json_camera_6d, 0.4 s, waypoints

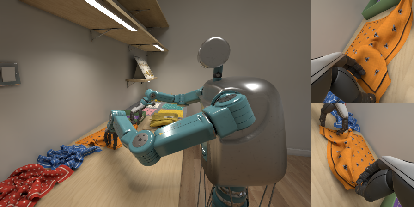R -134 133 1096, -3 98 22, -97 3 -23, 0, tips 16 43 122, 21 56 124, 4 57 124. L -246 234 870, -3 97 24, 67 19 -72, 49, tips 15 -15 124, 21 -79 125, 4 -79 125. Base. Camera 1220, 1 -98 -22
{"right": {"position": [-0.134, 0.133, 1.096], "rotation": [0.228, 0.218, -0.949, -0.973, 0.025, -0.228], "gripper": 0.000, "thumb": [0.016, 0.043, 0.122], "index": [0.021, 0.056, 0.124], "middle": [0.004, 0.057, 0.124]}, "left": {"position": [-0.246, 0.234, 0.870], "rotation": [0.741, -0.139, 0.657, 0.671, 0.192, -0.716], "gripper": 0.049, "thumb": [0.015, -0.015, 0.124], "index": [0.021, -0.079, 0.125], "middle": [0.004, -0.079, 0.125]}, "base": [0.000, 0.000, 0.000]}

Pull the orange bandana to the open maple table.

{"right": {"position": [-0.134, 0.133, 1.096], "rotation": [0.228, 0.218, -0.949, -0.973, 0.025, -0.228], "gripper": 0.000, "thumb": [0.016, 0.048, 0.120], "index": [0.021, 0.051, 0.122], "middle": [0.004, 0.056, 0.123]}, "left": {"position": [-0.246, 0.238, 0.871], "rotation": [0.741, -0.140, 0.657, 0.671, 0.192, -0.716], "gripper": 0.049, "thumb": [0.015, -0.015, 0.124], "index": [0.021, -0.079, 0.125], "middle": [0.004, -0.079, 0.125]}, "base": [0.000, 0.000, 0.000]}
